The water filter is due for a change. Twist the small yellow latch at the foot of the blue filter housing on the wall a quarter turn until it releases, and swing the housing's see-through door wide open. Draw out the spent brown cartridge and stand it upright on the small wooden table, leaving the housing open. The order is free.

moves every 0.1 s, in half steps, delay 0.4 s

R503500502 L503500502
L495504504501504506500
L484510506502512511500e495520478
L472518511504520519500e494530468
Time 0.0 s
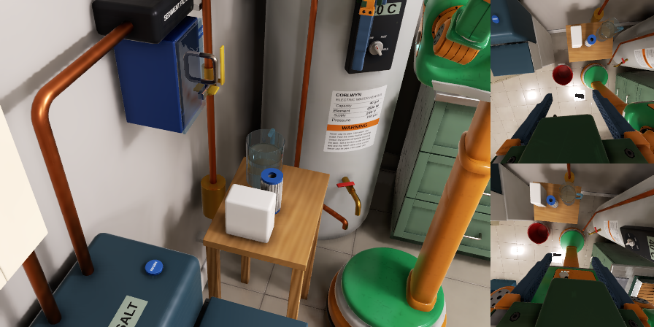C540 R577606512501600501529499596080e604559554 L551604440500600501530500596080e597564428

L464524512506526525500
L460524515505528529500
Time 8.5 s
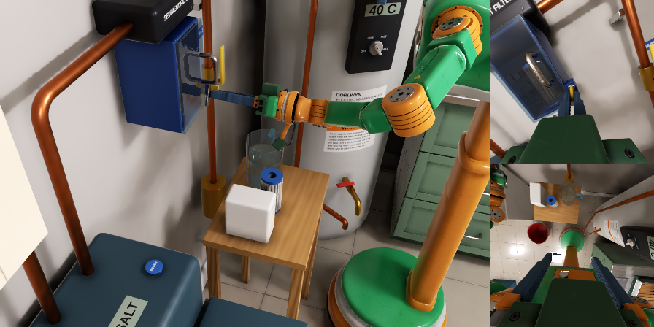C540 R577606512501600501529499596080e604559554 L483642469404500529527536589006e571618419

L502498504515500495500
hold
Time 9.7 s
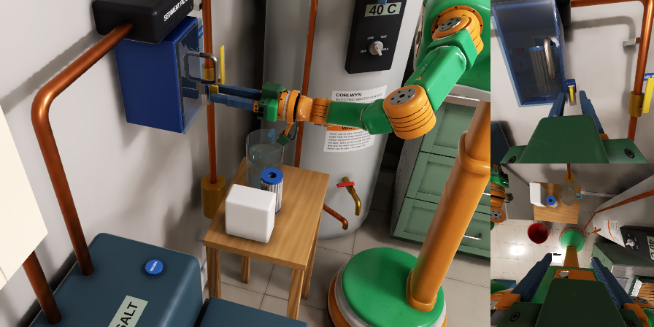C540 R577606512501600501529499596080e604559554 L484642470404500529529500596028e572619419

L515460484497476479500
L504460486496476476500
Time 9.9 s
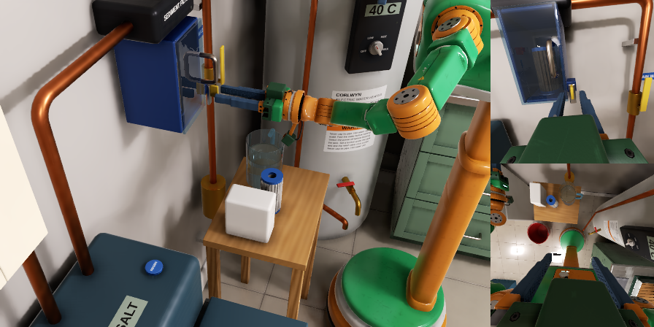C540 R577606512501600501529499596080e604559554 L488641468404502527527499596028e575616416

L494460487496478476500
L485456486495478478500
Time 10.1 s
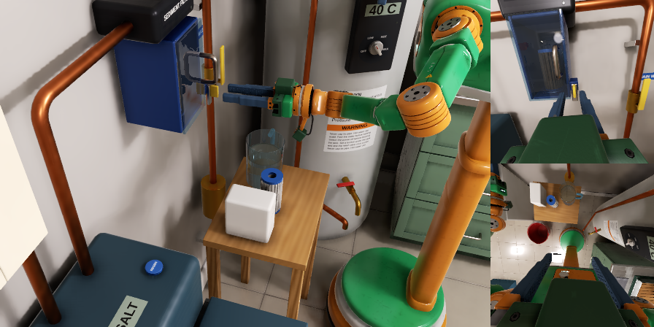C540 R577606512501600501529499596080e604559554 L491639466403506523523499597028e576615415

L477462492496484483500
L466474497
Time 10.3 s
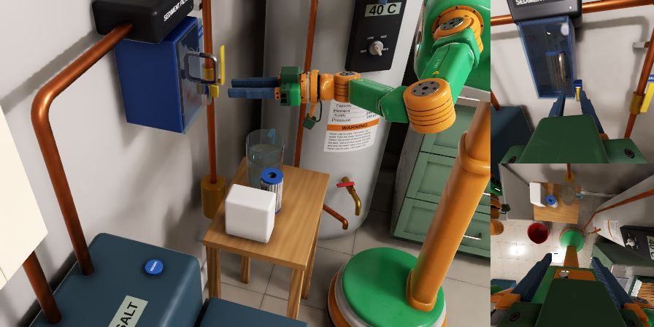C540 R577606512501600501529499596080e604559554 L493634464402516512512498599028e576612415

L462486500e478492517
L468492498e484494514
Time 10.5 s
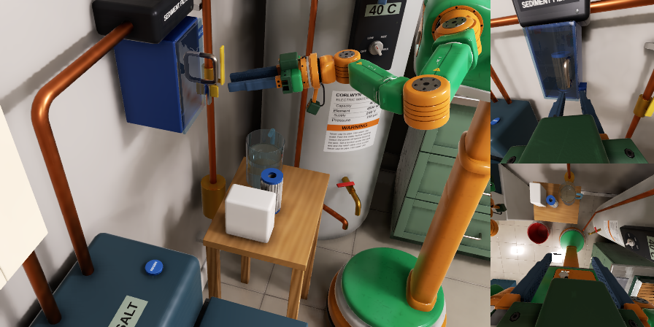C540 R577606512501600501529499596080e604559554 L492630462403525504504499600028e573611416

L481496500
hold
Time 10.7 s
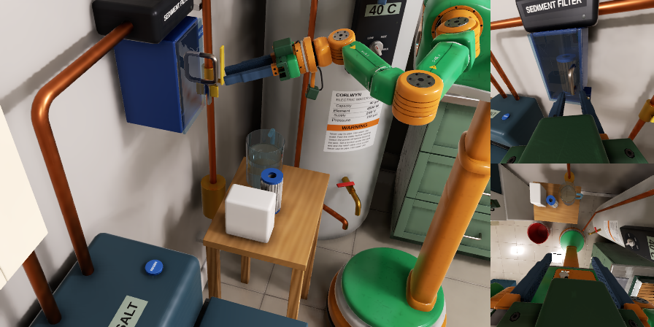C540 R577606512501600501529499596080e604559554 L489627462405530500500500600028e571611418

hold
L503498502500498500500
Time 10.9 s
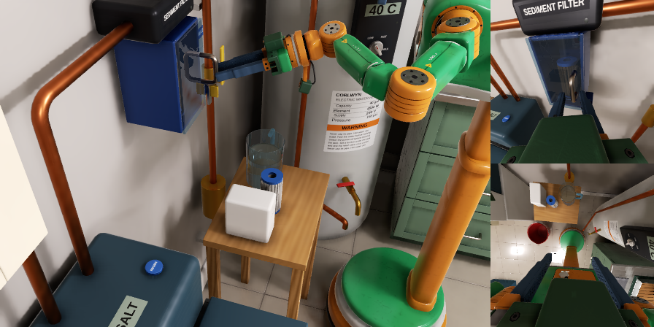C540 R577606512501600501529499596080e604559554 L485625461405531499499500600028e569610419

hold
hold
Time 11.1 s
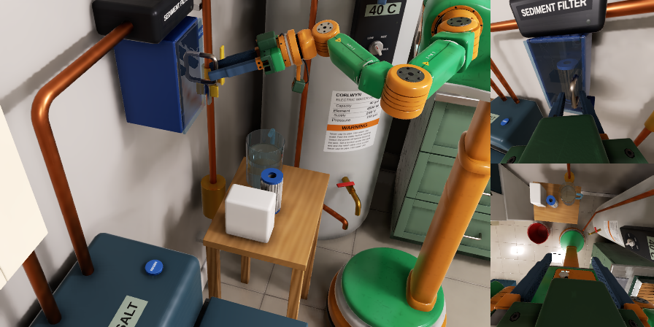C540 R577606512501600501529499596080e604559554 L482625461405531499499500600028e568610420

hold
L503500502500500500472
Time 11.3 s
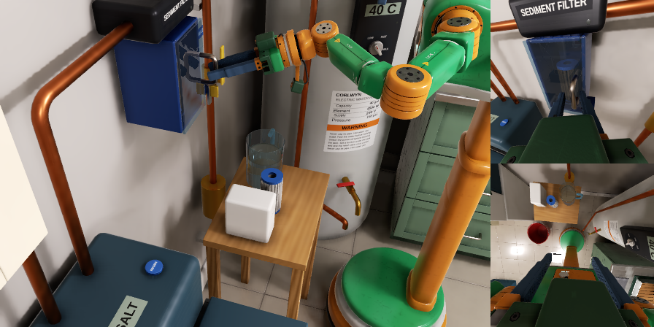C540 R577606512501600501529499596080e604559554 L482625461405531499499500600028e568610420

hold
hold
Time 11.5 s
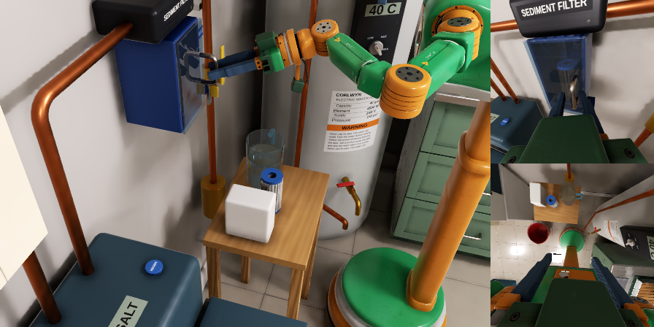C540 R577606512501600501529499596080e604559554 L482625461405531498498500600028e567610420

hold
hold
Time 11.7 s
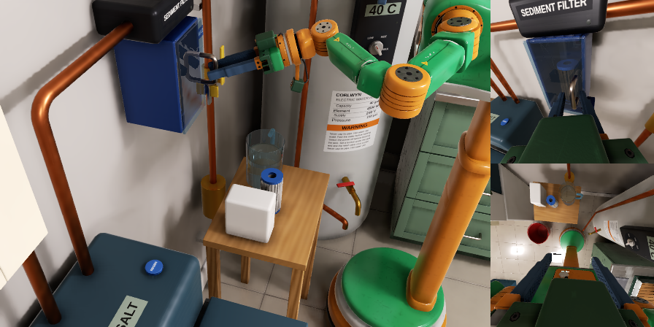C540 R577606512501600501529499596080e604559554 L482625461405531498498500600028e567610420

hold
L507498497500504500500
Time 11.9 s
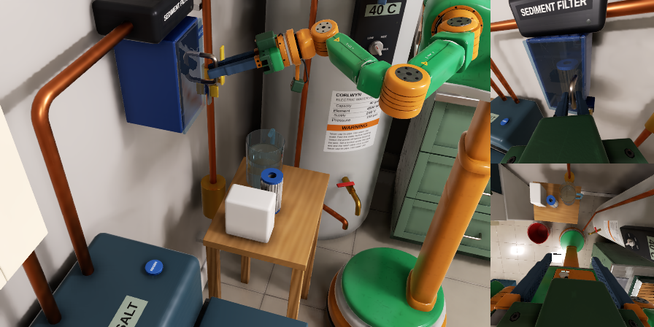C540 R577606512501600501529499596080e604559554 L482625462405531498498500600010e567610421

L513498491500508500500
L521500485500514500500
L531500474500520500500
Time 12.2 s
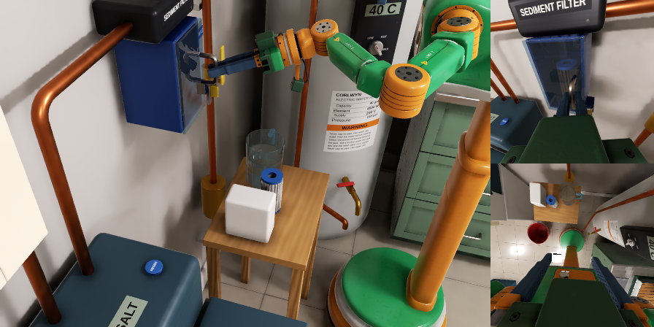C540 R577606512501600501529499596080e604559554 L482625462405531498498500600010e567610421

L537500464500524500500
L538502455498530499500
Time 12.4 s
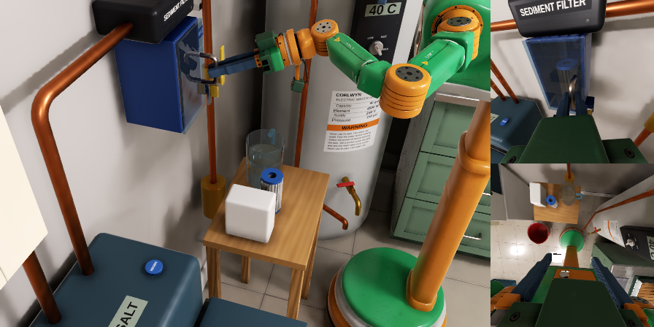C540 R577606513501600501529499596080e604559554 L482625461405531500500500600010e569610419

L531504456499528497500
L520504465501520498500
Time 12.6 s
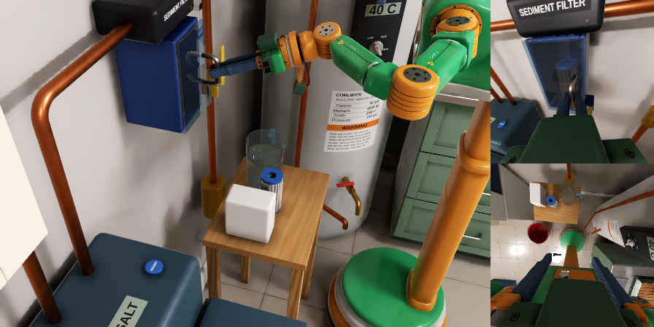C540 R577606513501600501529499596080e604559554 L484625461405531505505500600010e572609417

L512504474501514498500
L512508477500516496500
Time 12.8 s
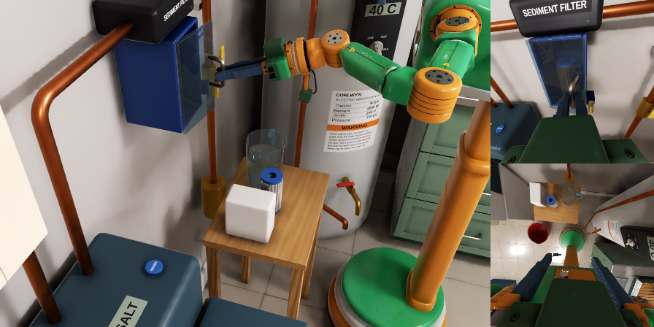C540 R577606512501600501529499596080e604559554 L488625456406530518519500598010e585606410

L509506470500512496500
L507506467499506497500
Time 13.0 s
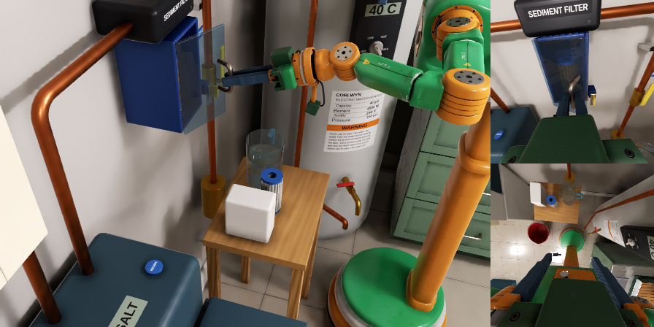C540 R577606512501600501529499596080e604559554 L491625451409530528530501595010e590604409

L503504462498504496500
L501504465499506497500
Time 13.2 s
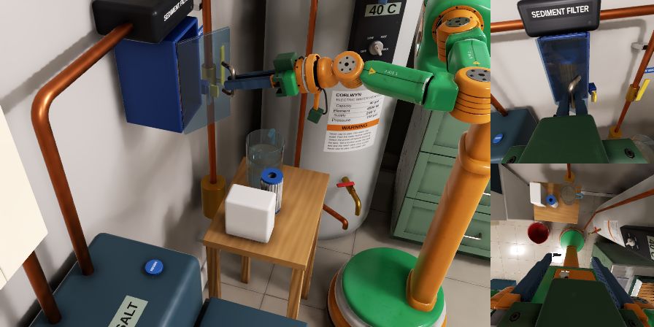C540 R577606512501600501529499596080e604559554 L492625449411530534536500593010e593602408

L500504467501506498500
L495504459501504498500
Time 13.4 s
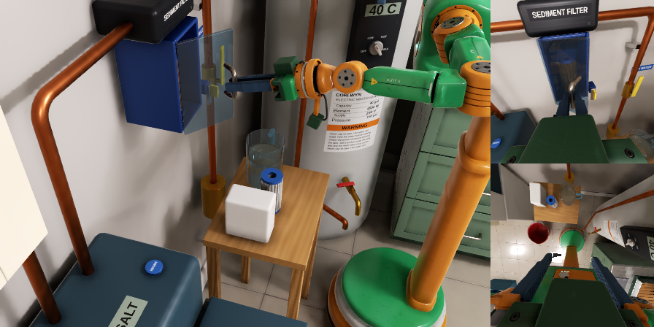C540 R577606513501600501529499596080e604559554 L493624447413530538540500592010e594600408

L489506443
L477506431
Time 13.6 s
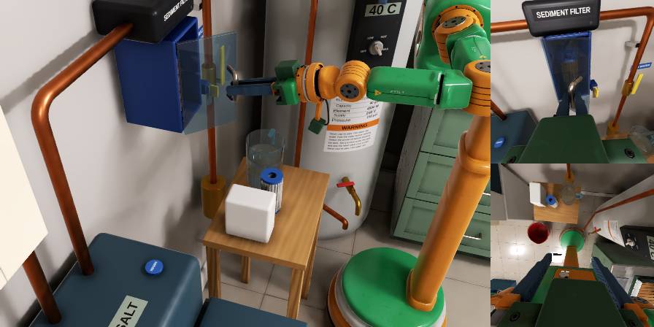C540 R577606513501600501529499596080e604559554 L493624444414531541543501590010e594603408

L465506428
L456506434
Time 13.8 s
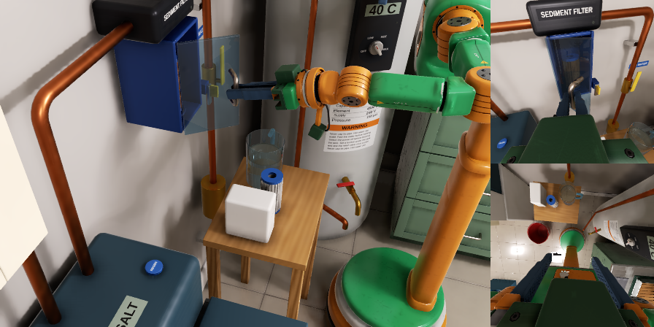C540 R577606512501600501529499596080e604559554 L494624442415530543545501589010e595604408

L453506447
L456506460
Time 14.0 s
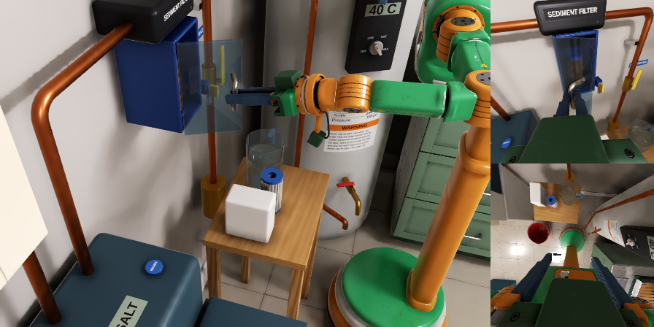C540 R577606512501600501529499596080e604559554 L493624436416530544547501588010e594606408

L465506473
L476506485
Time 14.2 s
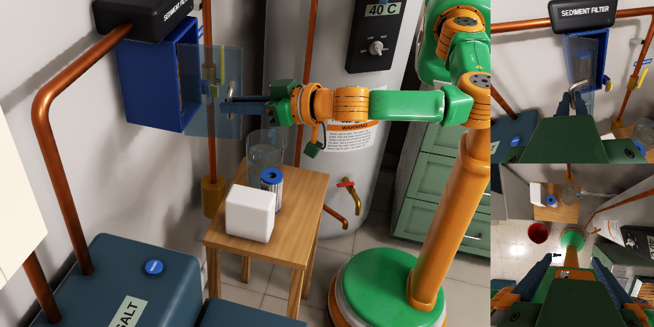C540 R578606512500600501529499596080e604559554 L489624427415529545547501588010e588607409

L488506492
hold
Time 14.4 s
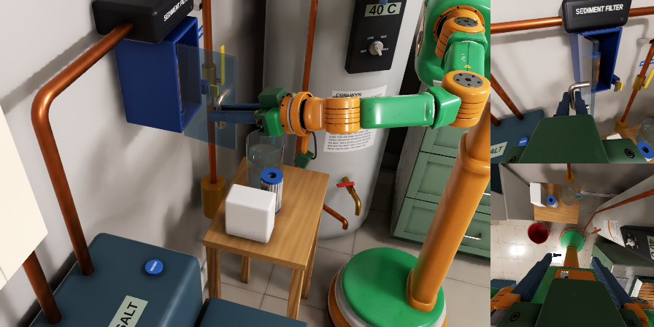C540 R577606512501600501529499596080e604559554 L484624422415529545547501588010e582607411

L498506499500498496500
L500506500
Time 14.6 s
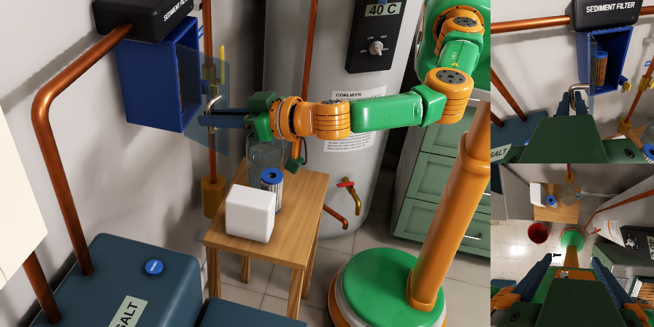C540 R577606512501600501529499596080e604559554 L481624420415529544547501588010e578607413

hold
hold
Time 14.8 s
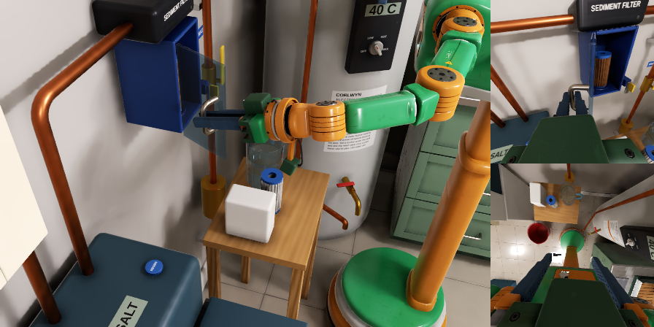C540 R577606512501600501529499596080e604559554 L480624419415529544546501589010e577607414

L503506499500498496510
L507506497
